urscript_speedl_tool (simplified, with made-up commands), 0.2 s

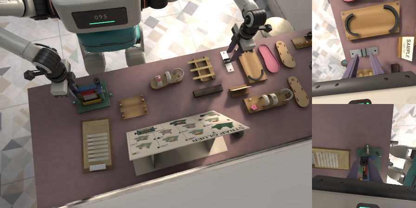R -306 863 346, -1 100 -1, -7 1 100, 27. L 406 934 590, 0 100 0, 24 0 -97, 38. Base. Camera 999, 4 94 33, 100 -4 0

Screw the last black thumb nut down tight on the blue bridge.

right: speedl(in_tool([-0.003, -0.012, -0.005, 0.00, -0.01, 0.07]), a=5)
right: rq_move(217)
left: speedl(in_tool([0.000, 0.000, 0.000, 0.00, 0.00, 0.00]), a=5)
left: rq_move(179)
set_base([0.000, 0.000, 0.00])
